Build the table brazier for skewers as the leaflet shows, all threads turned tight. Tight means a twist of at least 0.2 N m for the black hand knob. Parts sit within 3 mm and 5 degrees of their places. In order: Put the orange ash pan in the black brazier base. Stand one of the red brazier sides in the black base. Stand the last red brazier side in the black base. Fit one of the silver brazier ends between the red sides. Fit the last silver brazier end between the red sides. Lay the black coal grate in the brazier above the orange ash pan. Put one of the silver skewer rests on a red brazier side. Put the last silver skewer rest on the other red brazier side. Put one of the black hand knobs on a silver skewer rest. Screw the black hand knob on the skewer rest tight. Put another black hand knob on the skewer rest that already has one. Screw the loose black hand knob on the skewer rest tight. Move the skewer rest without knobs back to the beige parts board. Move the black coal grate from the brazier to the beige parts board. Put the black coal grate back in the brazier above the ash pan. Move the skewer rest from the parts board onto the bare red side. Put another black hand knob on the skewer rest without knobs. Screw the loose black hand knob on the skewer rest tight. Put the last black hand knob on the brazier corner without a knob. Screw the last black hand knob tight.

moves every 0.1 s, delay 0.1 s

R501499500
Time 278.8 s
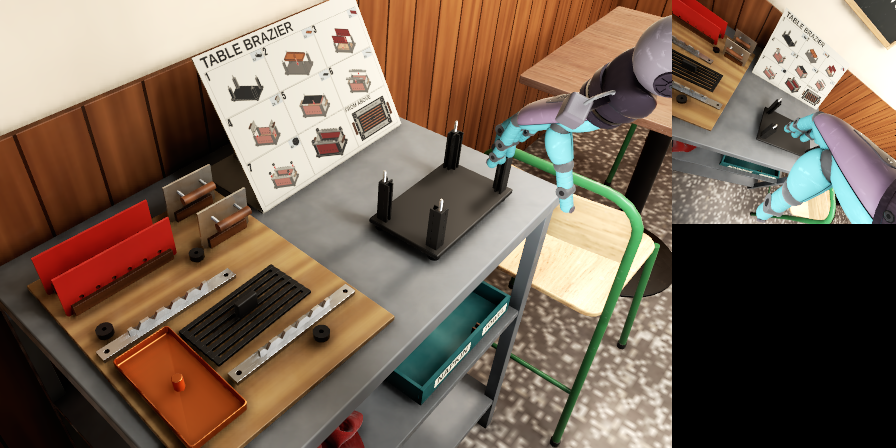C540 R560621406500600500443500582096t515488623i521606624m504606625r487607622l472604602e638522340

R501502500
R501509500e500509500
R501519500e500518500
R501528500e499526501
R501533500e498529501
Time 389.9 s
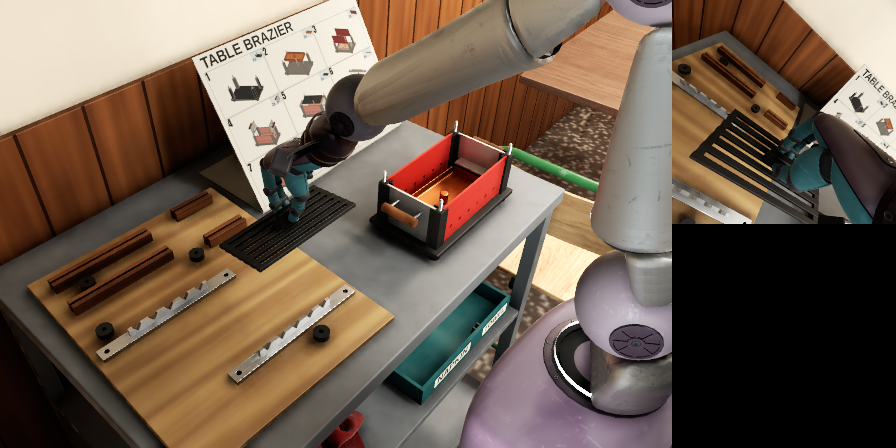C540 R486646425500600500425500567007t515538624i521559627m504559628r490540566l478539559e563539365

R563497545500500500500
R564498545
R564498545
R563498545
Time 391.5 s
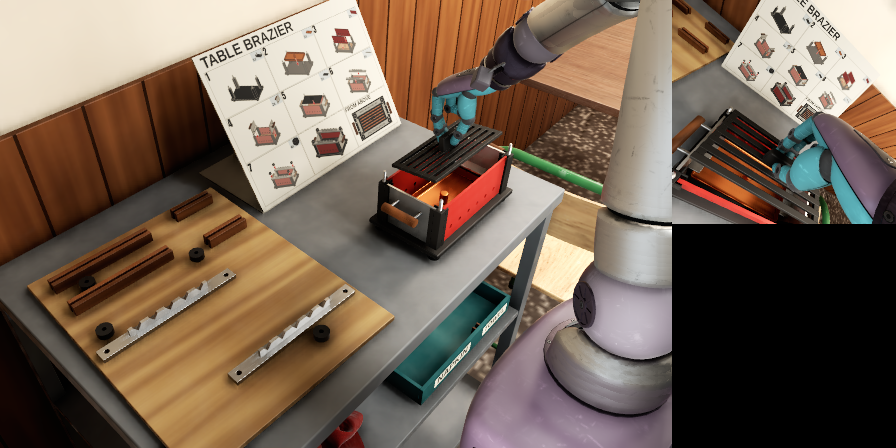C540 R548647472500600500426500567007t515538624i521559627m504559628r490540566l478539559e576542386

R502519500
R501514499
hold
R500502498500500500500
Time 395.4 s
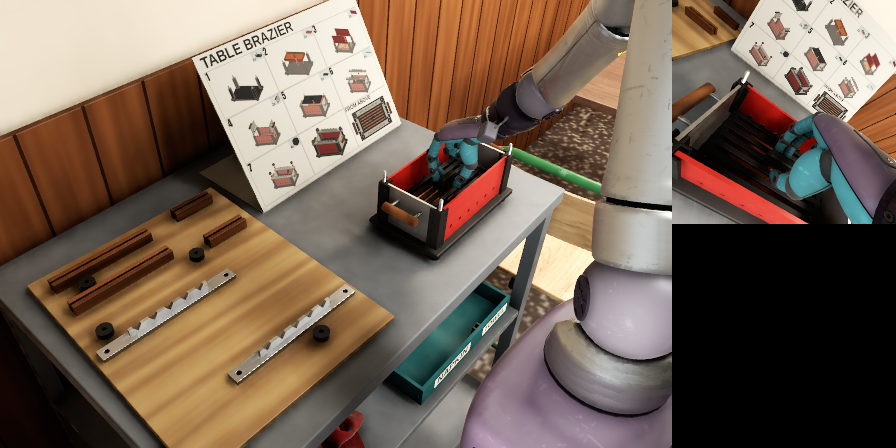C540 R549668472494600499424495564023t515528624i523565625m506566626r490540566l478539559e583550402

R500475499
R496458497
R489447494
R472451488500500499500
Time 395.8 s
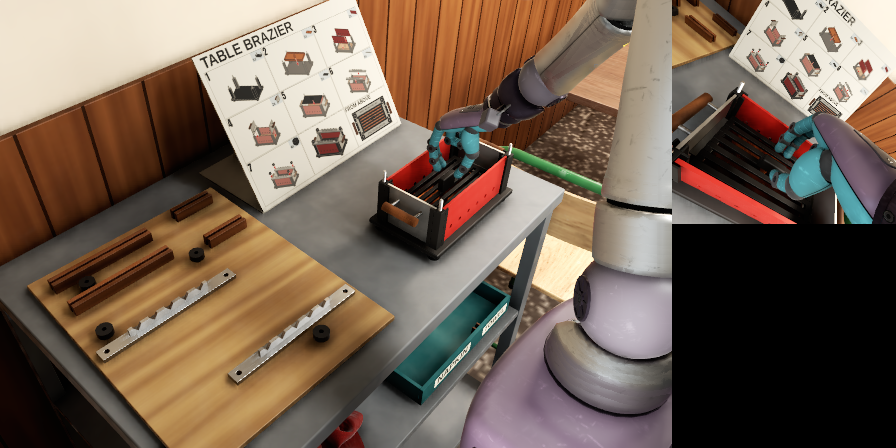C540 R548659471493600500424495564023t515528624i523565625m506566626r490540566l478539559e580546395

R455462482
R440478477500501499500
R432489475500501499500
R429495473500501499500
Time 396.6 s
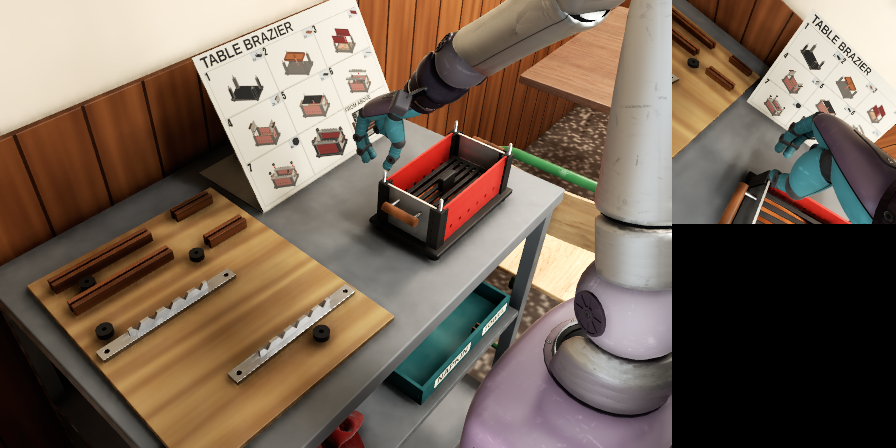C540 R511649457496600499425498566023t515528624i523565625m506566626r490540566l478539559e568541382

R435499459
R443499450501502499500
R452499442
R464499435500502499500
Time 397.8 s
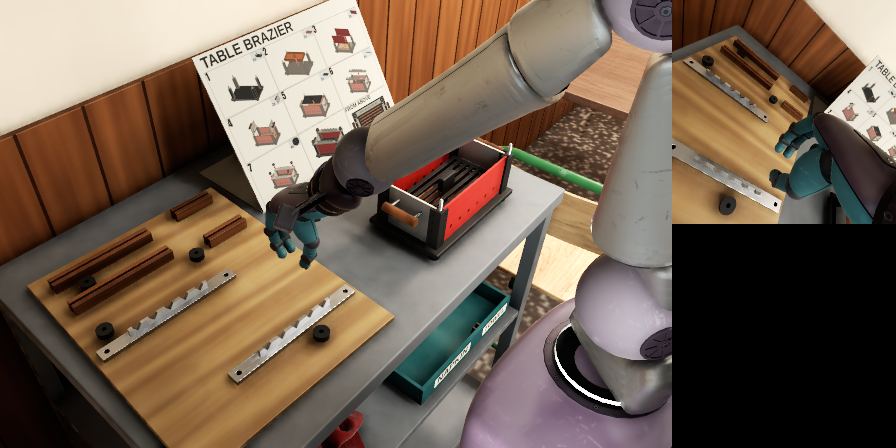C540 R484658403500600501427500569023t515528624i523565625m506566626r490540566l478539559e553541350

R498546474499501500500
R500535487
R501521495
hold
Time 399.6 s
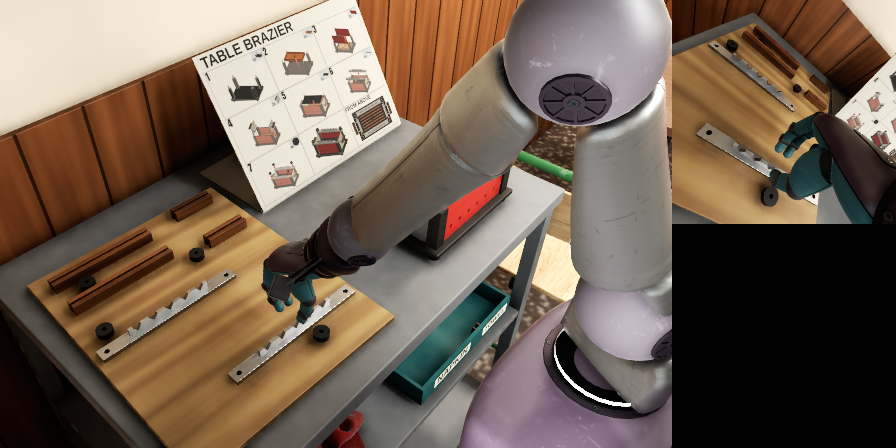C540 R483672397500600500428500569023t515528624i523565625m506566626r490540566l478539559e537548342

R501525501
R501519500
hold
hold
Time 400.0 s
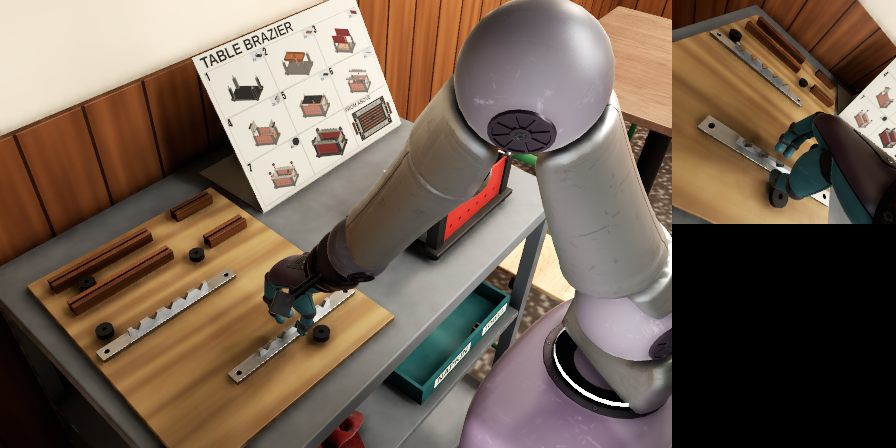C540 R483678397500600500428500569023t515528624i523565625m506566626r490540566l478539559e531552341

hold
hold
Rt500507500i498494500m498494499
Rt501515499i498493500m498492500
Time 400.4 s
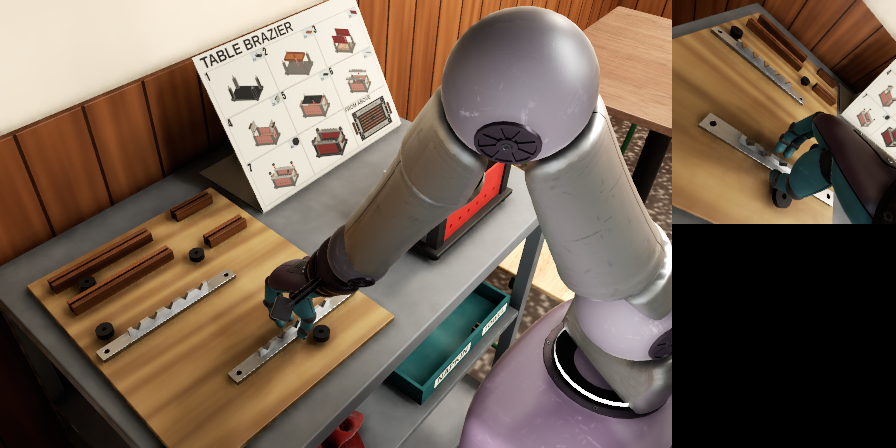C540 R483680397500600500428500569021t515529624i523565625m506565626r490540566l478539559e530553341

Ri498493500m498492500
Ri499491498m499494500
Rt501505499i499490497
Rt501507498i499488496m500496499
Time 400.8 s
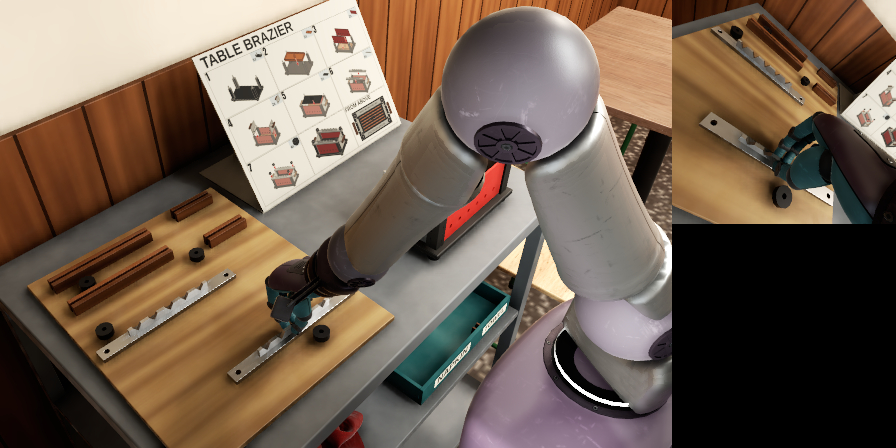C540 R483680397500600500428500569002t516540624i521557625m504557626r490540566l478539559e530553341

Rt501510496i499488495m501495498
Rt501513495i499487495m501495498
Rt501517494i499486494
Rt501520492m501496497
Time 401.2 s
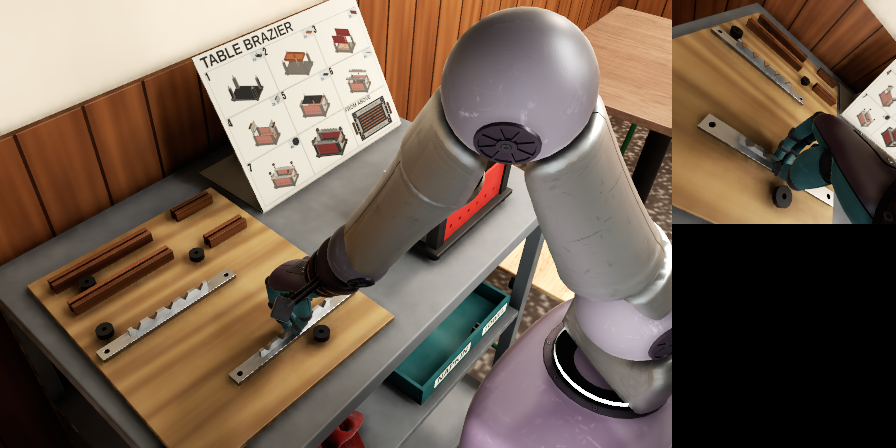C540 R483680397500600500428500569000t516539624i521554625m504555625r490540566l478539559e530553341

Rt501523491m500496497
hold
hold
R501487500
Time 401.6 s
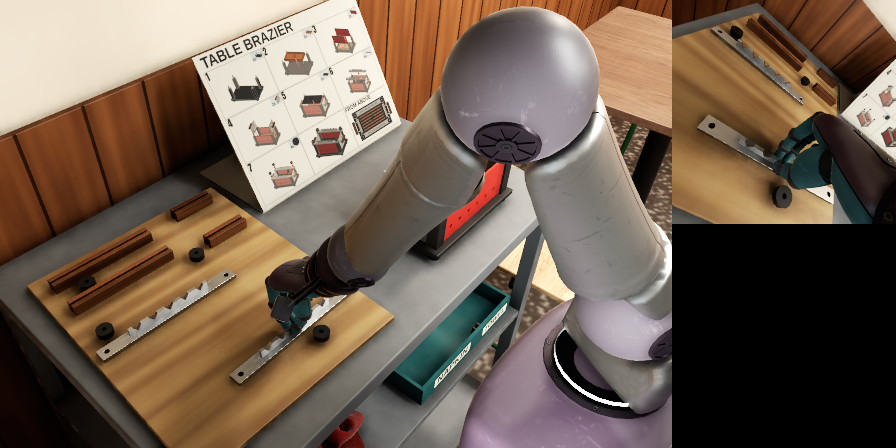C540 R483680397500600500428500569000t515541624i521555625m504556625r490540566l478539559e530553341

R501474500
R501454501
R502439502
R502429508
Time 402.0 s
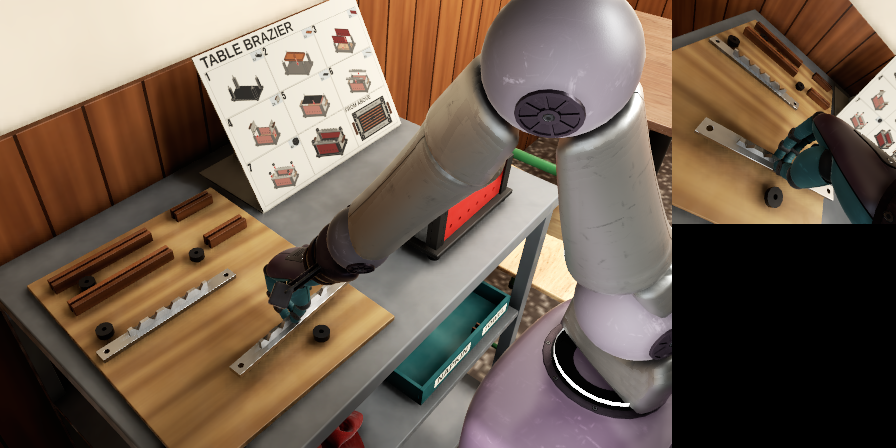C540 R483669397500600500428500570000t515541624i521555625m504557625r490540566l478539559e541546343

R502427516501500500500
R501434532
R501445547
R500461560500500500500
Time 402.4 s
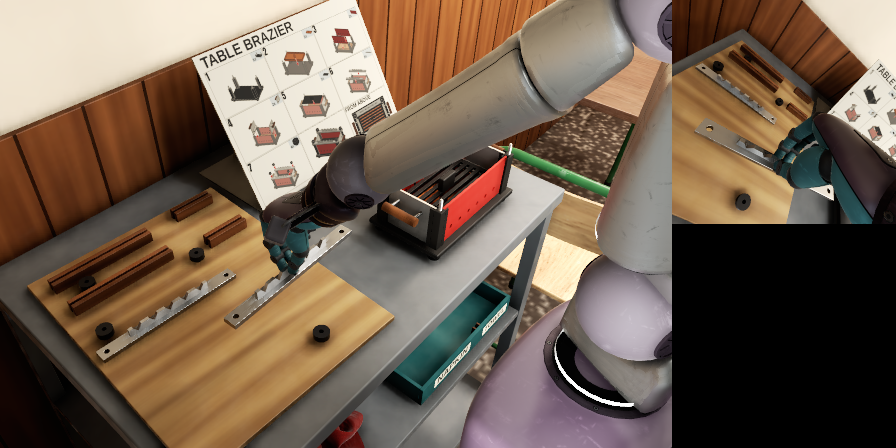C540 R483649404500600501428500570000t515541624i521555625m504557625r490540566l478539559e561539352

R500475567
R504487572
R510494575500499500500
R521497576
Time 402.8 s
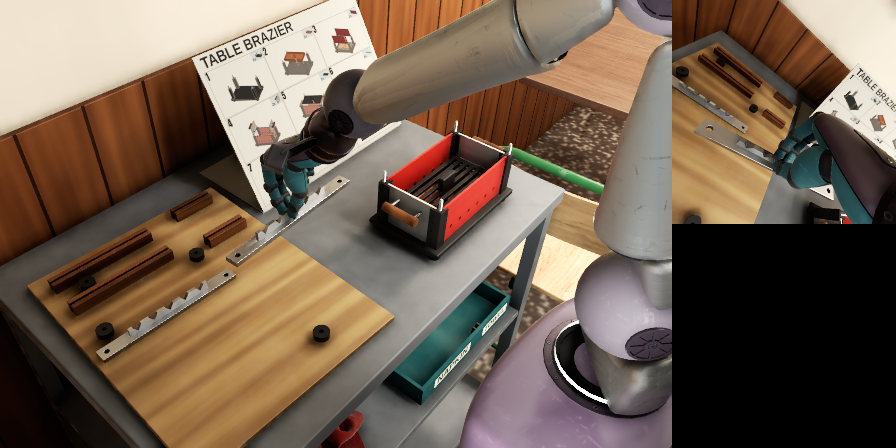C540 R482643422500600500428500570000t515541624i521555625m504557625r490540566l478539559e560539358

R531498574
R543498568501499501500
R552498561
R559498555501499501500
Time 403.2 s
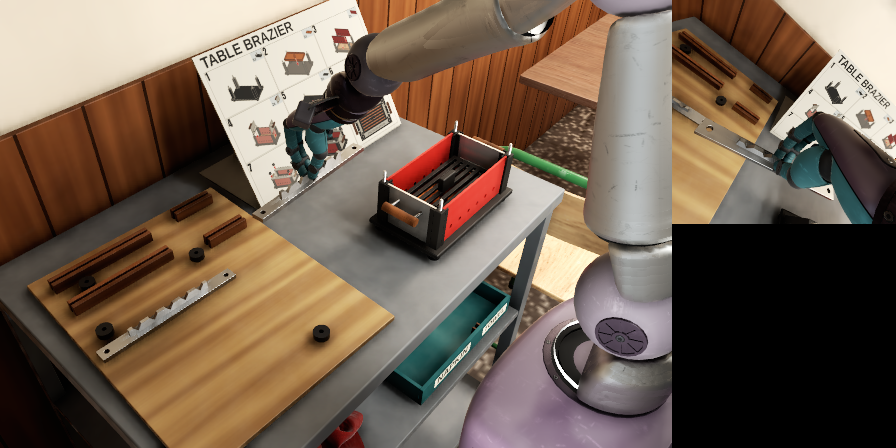C540 R492643447500600500427500569000t515541624i521555625m504557625r490540566l478539559e559540372

R564499550
R566499547
R567498546e515503521
R567498545500499500500
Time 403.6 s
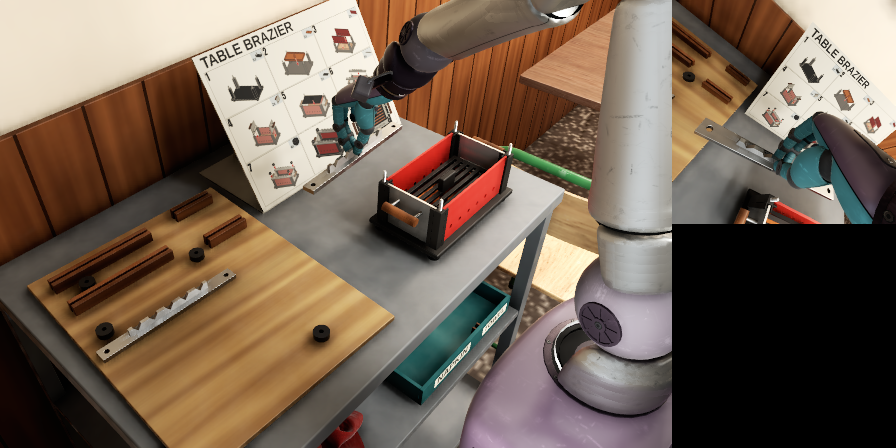C540 R509643460500600500427500568000t515541624i521555625m504557625r490540566l478539559e564541378

R566499544
R560499540
R551499533
R540500525
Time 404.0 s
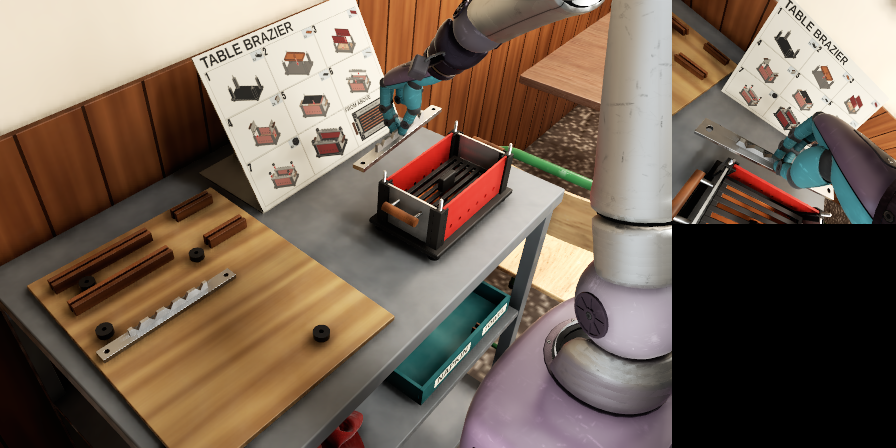C540 R530643475500600500426500568000t515541624i521555625m504557625r490540566l478539559e568543387

R529502518
R519507512
R511513506
R505513502
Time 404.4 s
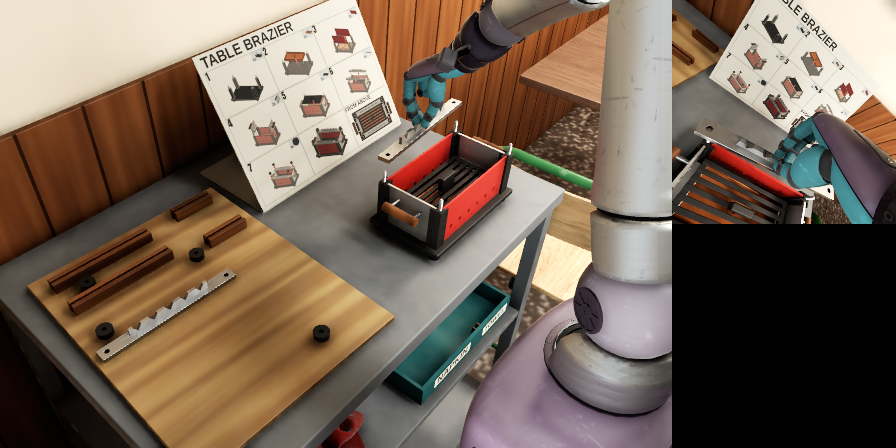C540 R537645480500600500426500568000t515541624i521555625m504557625r490540566l478539559e570544391

hold
R501503499
hold
hold
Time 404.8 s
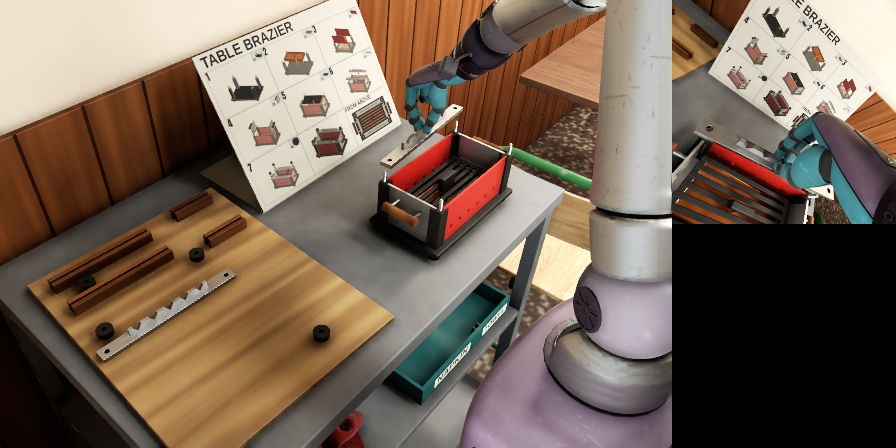C540 R537647480500600500426500568000t515541624i521555625m504557625r490540566l478539559e570545392

hold
hold
hold
R500499498
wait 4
R500501500500501500500
R500503500500503499500
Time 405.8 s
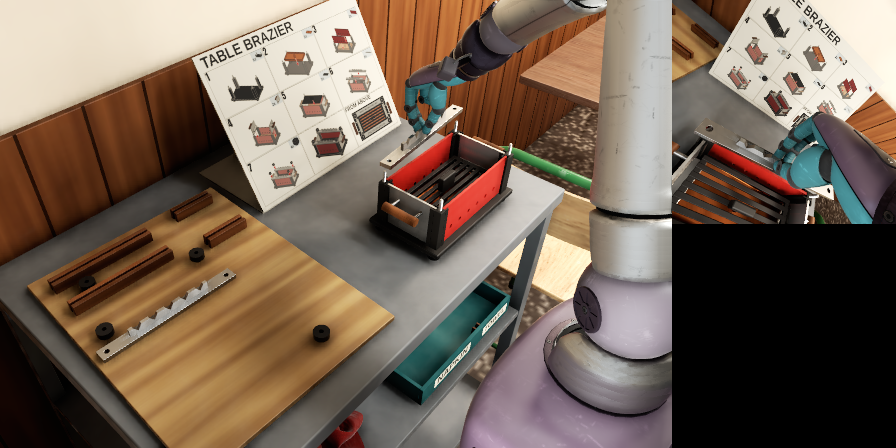C540 R537647480500600500426500568000t515541624i521555625m504557625r490540566l478539559e570545392

R500506500499505499500
R500506499499506499500
R500505499
R500503499
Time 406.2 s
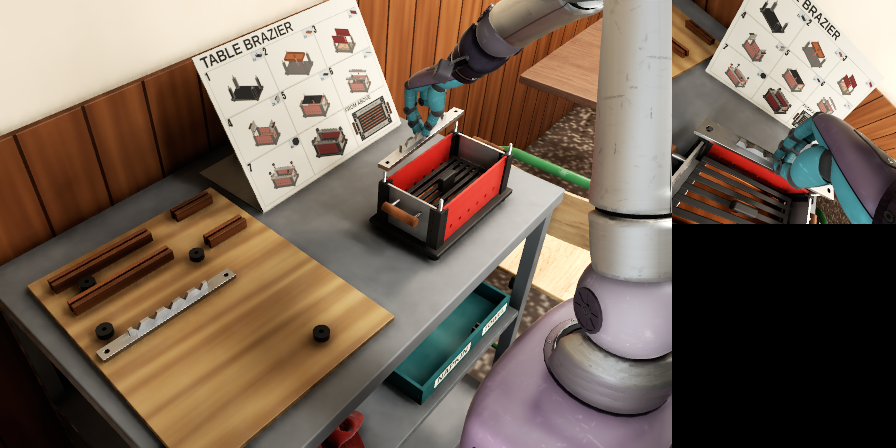C540 R537649480501600499430501571000t515541624i521555625m504557625r490540566l478539559e569545393

R501503499
R501503499
R501505499
R501506499
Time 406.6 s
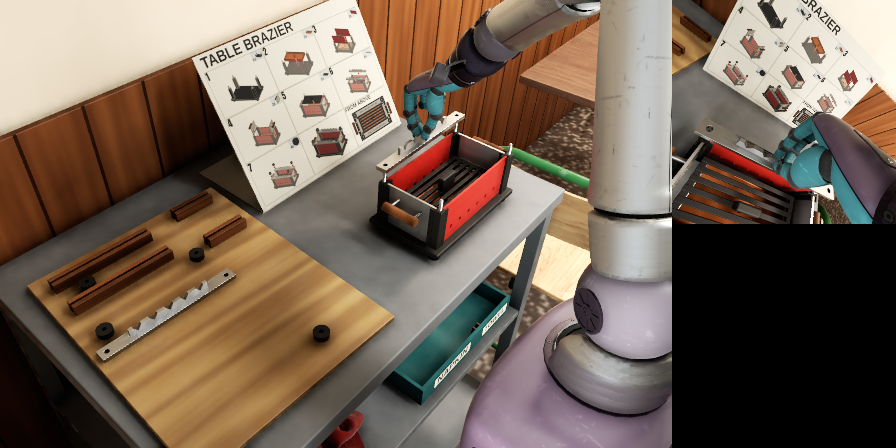C540 R537650480501600499431501572000t515541624i521555625m504557625r490540566l478539559e569545393

hold
hold
R500500499
hold
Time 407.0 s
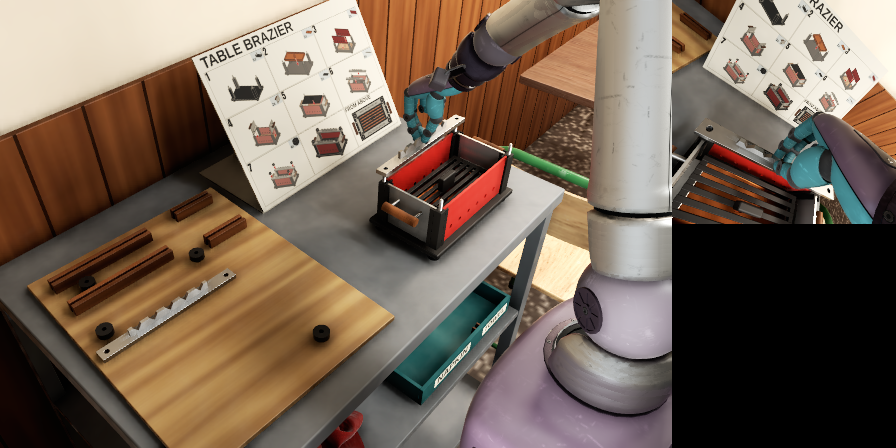C540 R537652480501600499431501572000t515541624i521555625m504557625r490540566l478539559e569546394

hold
R500505499
R500511500499501500500
R500514499
R500513499
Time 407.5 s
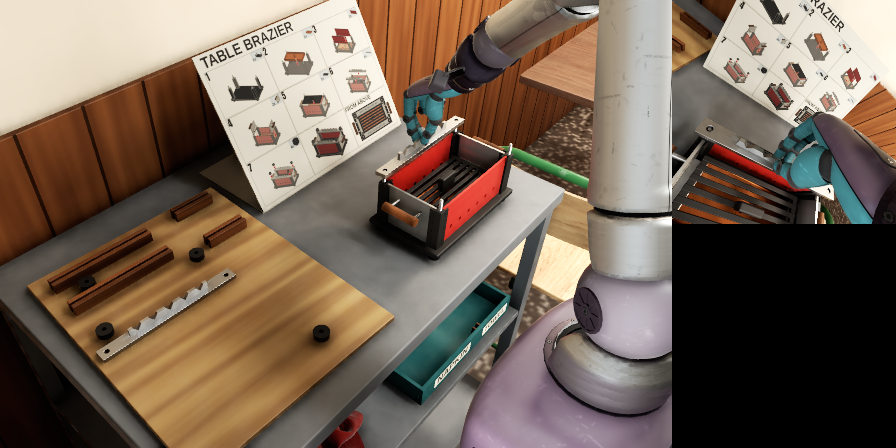C540 R537654480501600499431502572000t515541624i521555625m504557625r490540566l478539559e569547396

R501508499
hold
hold
hold
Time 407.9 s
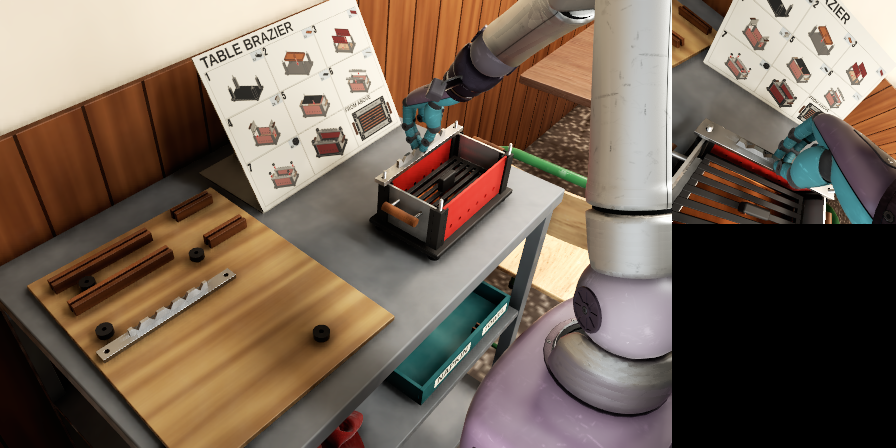C540 R537657480501600498431502573000t515541624i521555625m504557625r490540566l478539559e569547397

hold
hold
R500500499t499501499i500497499m500499500
Rt500501500i500499500m500499500
Rt500498500i500502500m500502500
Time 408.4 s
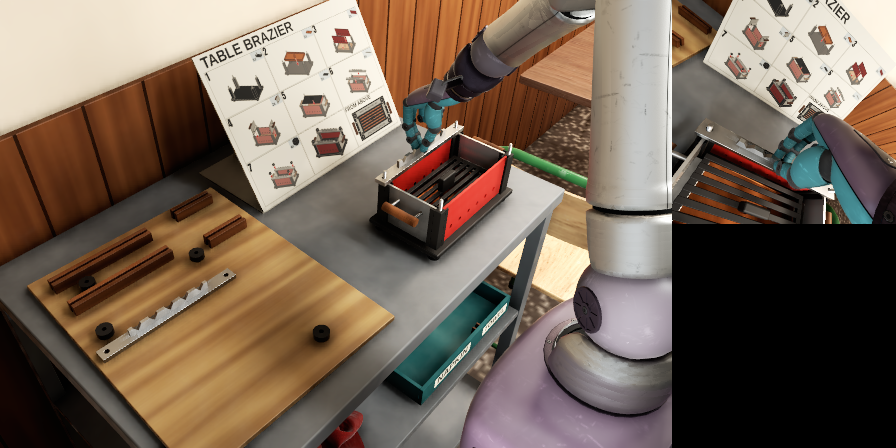C540 R537657480501600498431502573002t514540624i521555625m504557625r490540566l478539559e569547397

R500497499t500497500i499504500m500505500
R499488498t500490500i500510500m500510500
R495479495t501489499i501510500m501507500
R480476485t501492500i503506500m502503500
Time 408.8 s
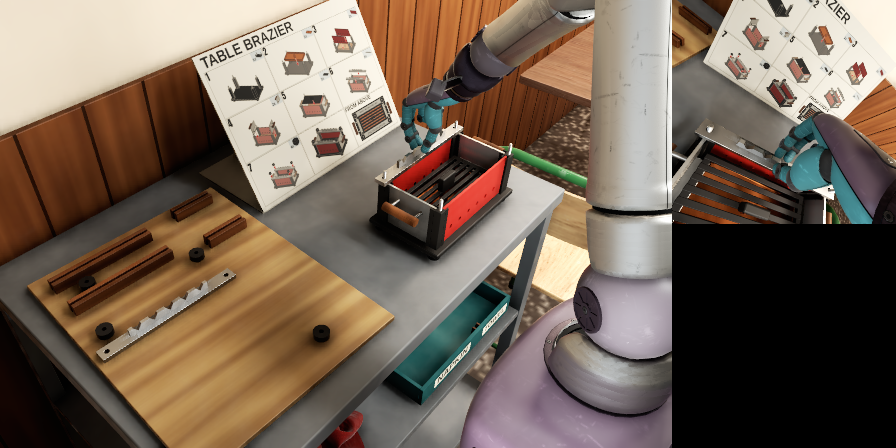C540 R536655480501600498431502573015t514533625i520562625m504564625r490540566l478539559e569546396

R463480473
R448488463500499500500
R441493457
R438497455501499501500
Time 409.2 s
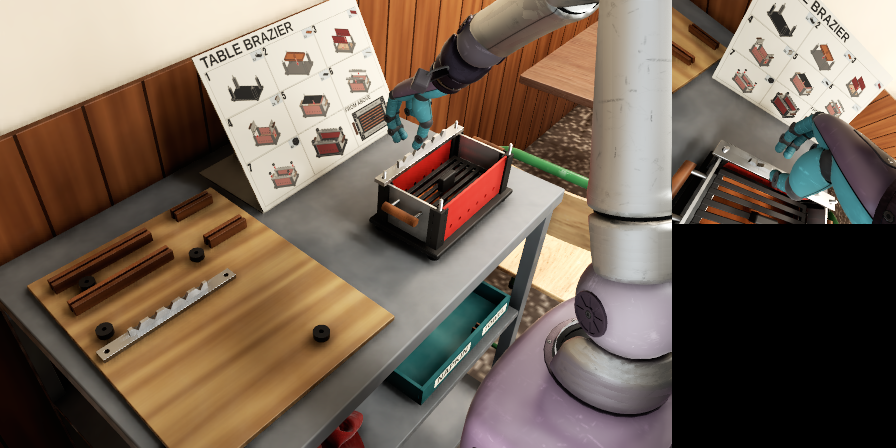C540 R526650472501600498431502573023t515528624i523566625m506565625r490540566l478539559e565543387

R437498454t500501500
R436499454
R436499453
R436499453500499500500
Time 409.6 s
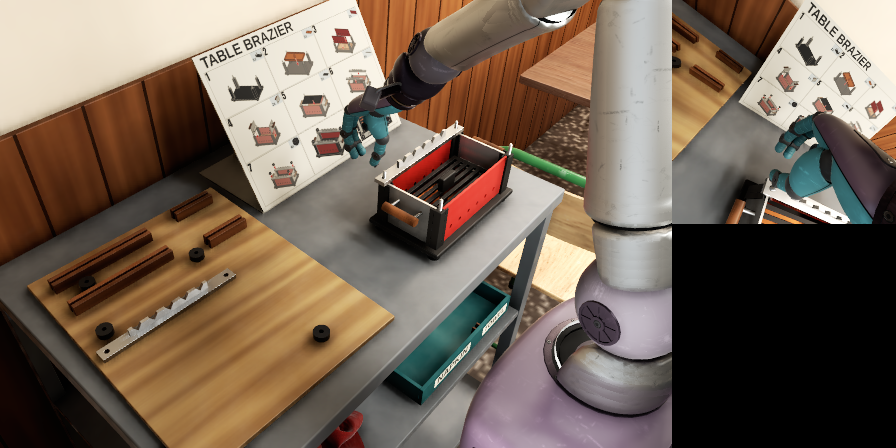C540 R506649459501600499431501572022t515528624i523566625m506565625r490540566l478539559e559542380

R436499453
R436499454
R436499454501499501500e464506468
R436499454
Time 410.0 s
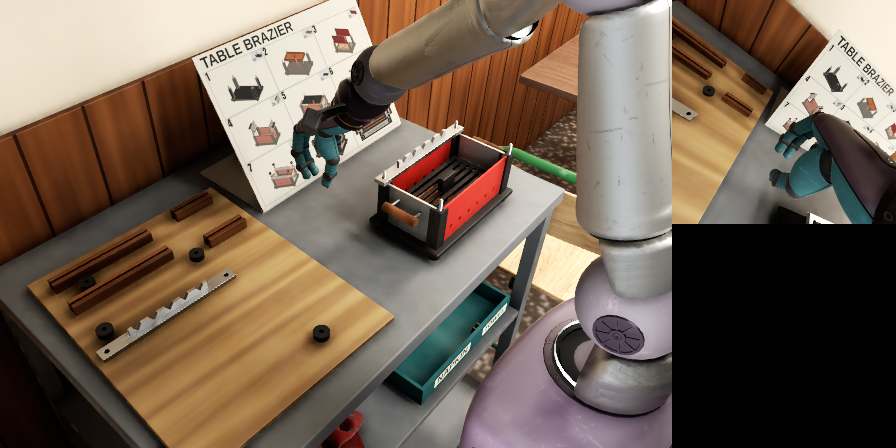C540 R487649444501600499430501572022t515528624i523566625m506565625r490540566l478539559e549543371

R436499454
R436499453
R436500453
R437503454
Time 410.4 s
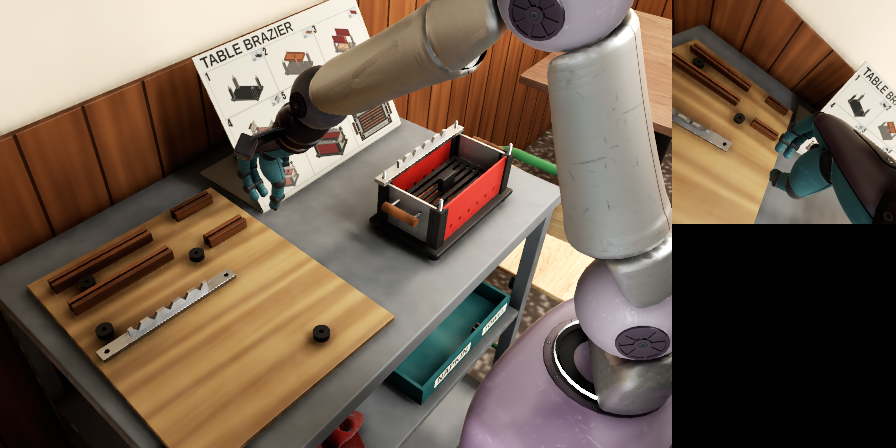C540 R467649430500600500430501571022t515529624i523566625m506565625r490540566l478539559e538547360

R437507454500499501500
R439515456
R442524458
R449536463
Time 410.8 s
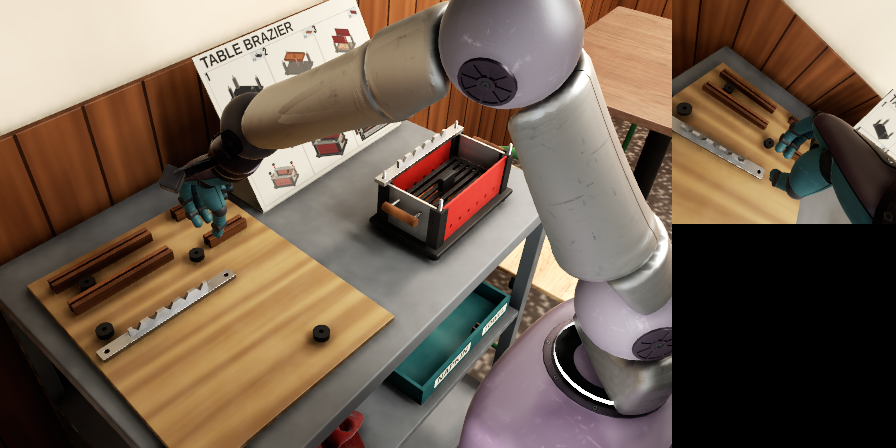C540 R448652416500600500429500571022t515529624i523566625m506565625r490540566l478539559e526554351

R458546469501499500500
R472547479
R485542488
R494528494500500501500
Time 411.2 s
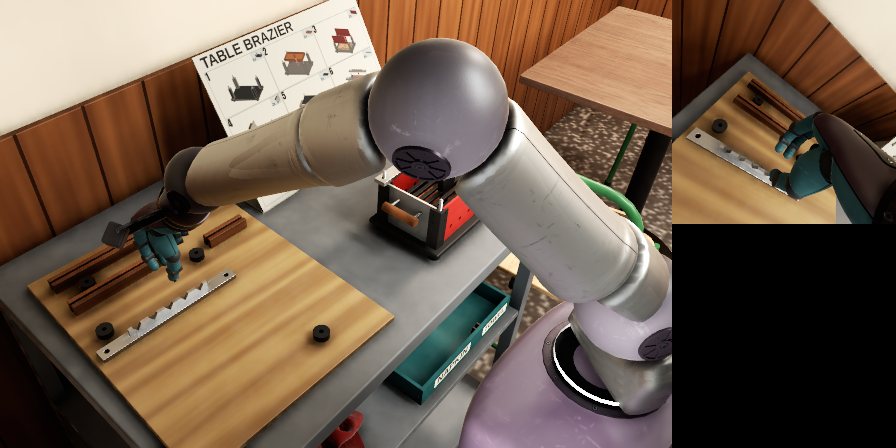C540 R435665407501600501429500570022t515529624i523566625m506565625r490540566l478539559e515564346

hold
R501506499
hold
hold
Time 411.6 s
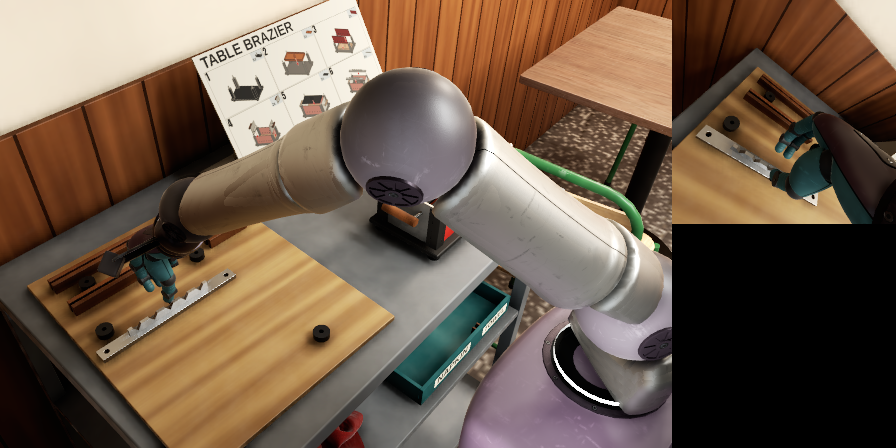C540 R434671406500600500429500570022t515529624i523566625m506565625r490540566l478539559e513566346

hold
hold
R501499500
hold
R501498501
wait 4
R502509500
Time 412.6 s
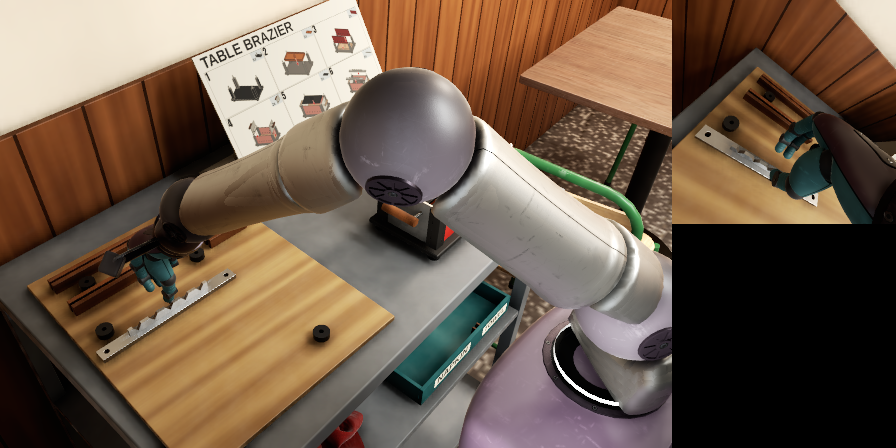C540 R434671406500600500429500570022t515529624i523566625m506565625r490540566l478539559e513566346

R502518500
R503526500
R502526500
R502519500
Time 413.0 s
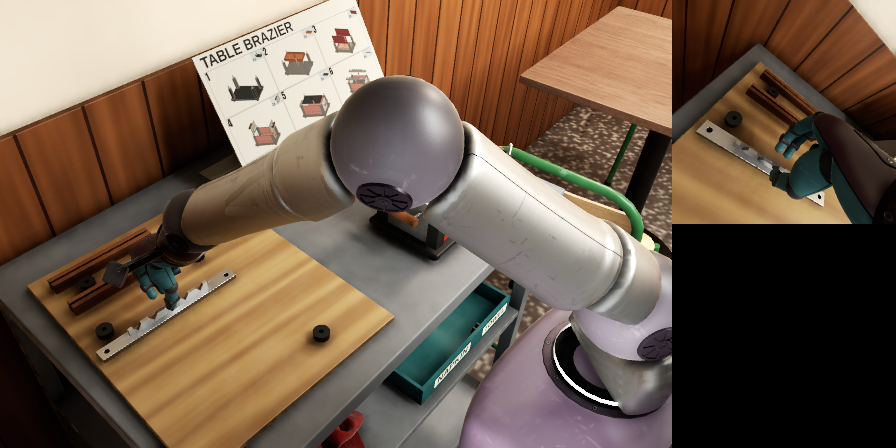C540 R434677406500600500429500570022t515529624i523566625m506565625r490540566l478539559e510569347

hold
hold
hold
hold
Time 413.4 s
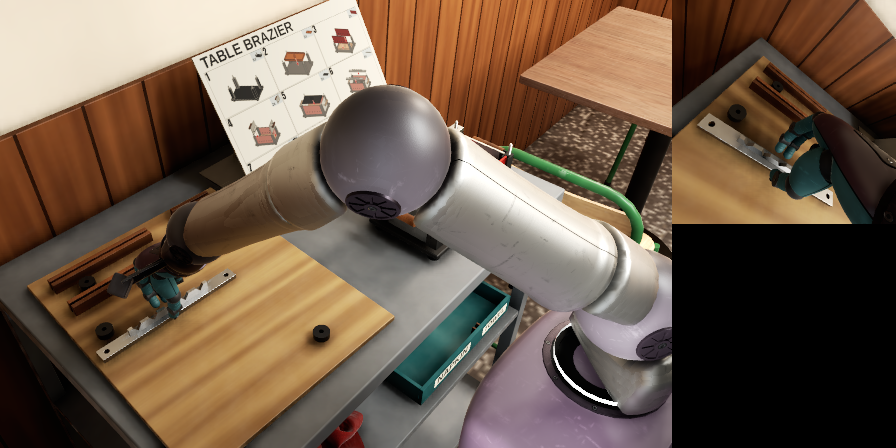C540 R434680406500600500429500570022t515529624i523566625m506565625r490540566l478539559e509570347

hold
Rt501515498i498494500m498492500
Rt501515498
Rt501512499i499493500m499492500
Rt501506500i499492499
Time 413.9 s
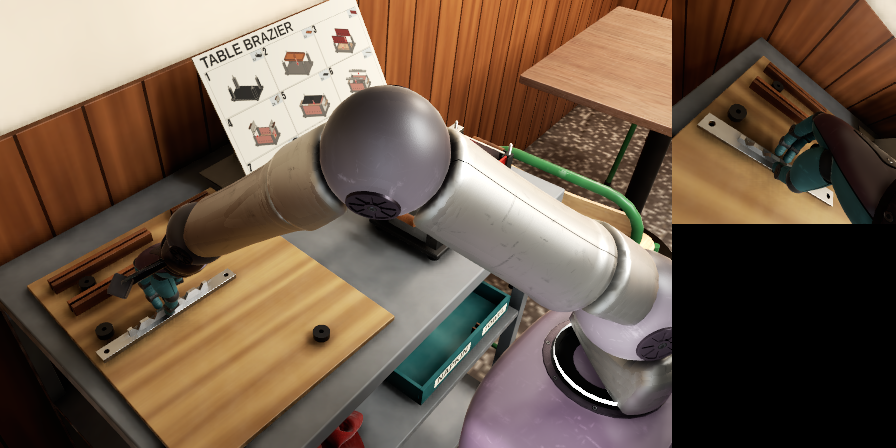C540 R434680406500600500429500570003t516541623i521560625m504558626r490540566l478539559e509570347

Rt500506499i499491498m500496499
Rt500508498i499490497m500494498
Rt500510497i499489496m500492497
Rt501512496m500492497
Rt501515494m500492496
Rt501516493
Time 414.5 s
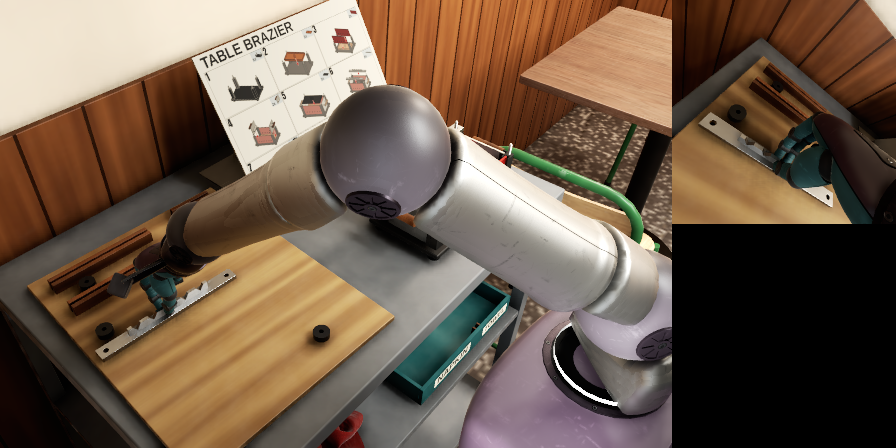C540 R434680406500600500429500570000t515541624i521556625m503556626r490540566l478539559e509570347

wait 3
R501488500
R501476500
R501457500
R502442500t500498501m501505502
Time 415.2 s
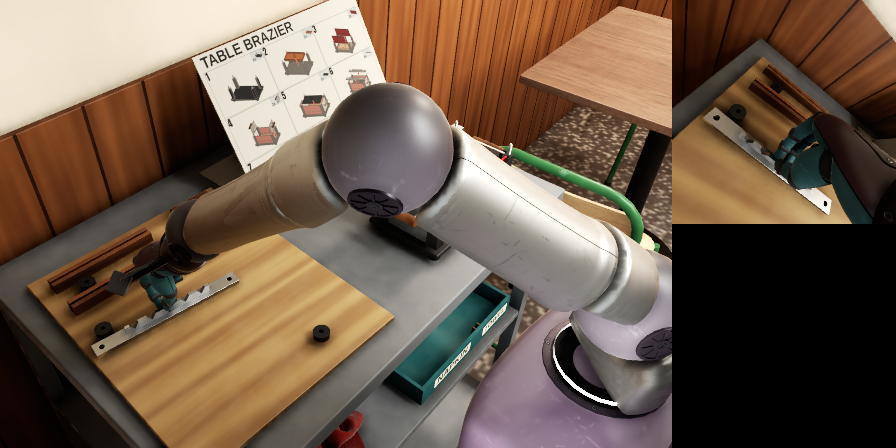C540 R434676406500600500429500570000t515545623i520551623m504552624r490540566l478539559e511568347

R507432502t500498501m501507503
R514429505t500497501m502510503e535468496
R527435511t501500500m500502501e539466500
R539444516t501502499m499498499e542466505
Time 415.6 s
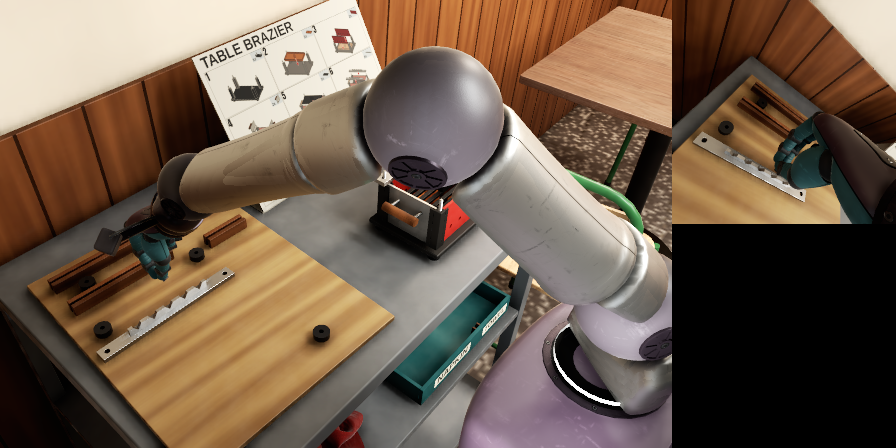C540 R436657407499600501429499570000t513541624i520550623m505561627r490540566l478539559e522558345

R535463514499499500500m499495498e533475506
R524480509e520485505
Re508495502
hold
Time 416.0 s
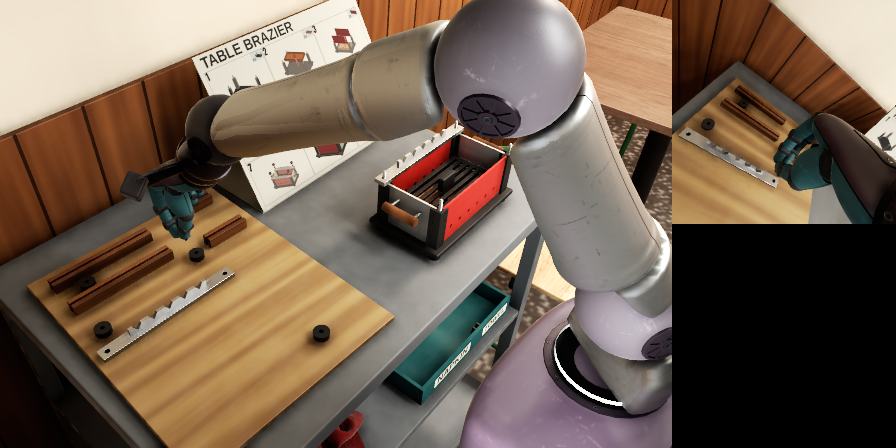C540 R445645411499600500428500570000t513541623i520550623m504556625r490540566l478539559e530552347

hold
hold
R493504497t502496501i501502501m501501501
R483511493t502487501i503515502m502509500
R474525490500499500500t502488501m502509500
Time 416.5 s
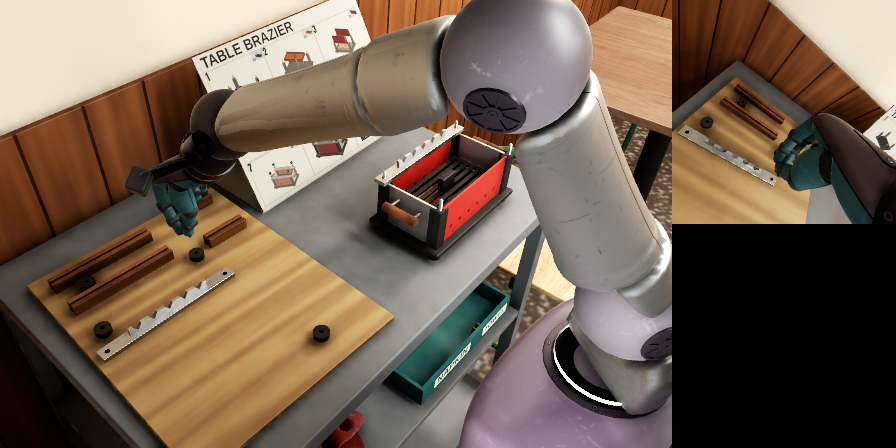C540 R446645411500600500428500570000t513540624i521550623m504556625r490540566l478539559e530552347

R471538488i502512502
R475550490
R482555493
R490551496
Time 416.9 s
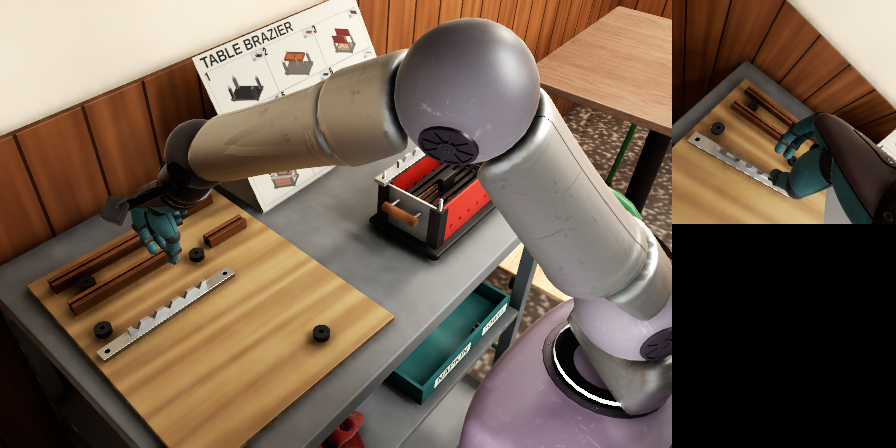C540 R436657407500600500428500569022t515529625i523565626m506565625r490540566l478539559e519561346

R496542498
R499527499
hold
hold
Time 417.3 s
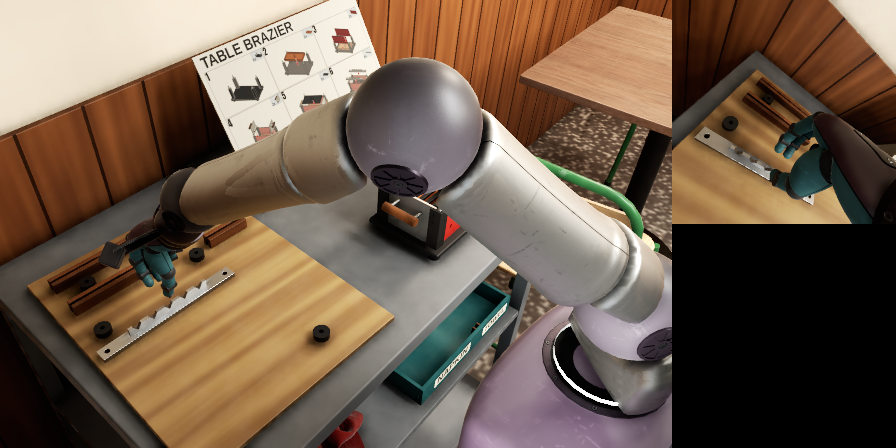C540 R434669407500600500428500569022t515528625i523565626m506565625r490540566l478539559e514565347

hold
hold
hold
R501509499501499500500
R501518499
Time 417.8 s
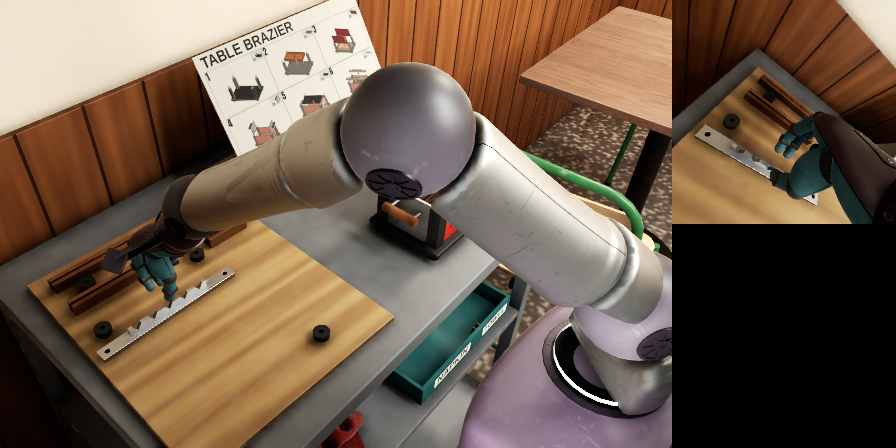C540 R434671407500600500428500569022t515528625i523565626m506565625r490540566l478539559e513566347

R501526499
R501526500
R502519500500500500500
hold
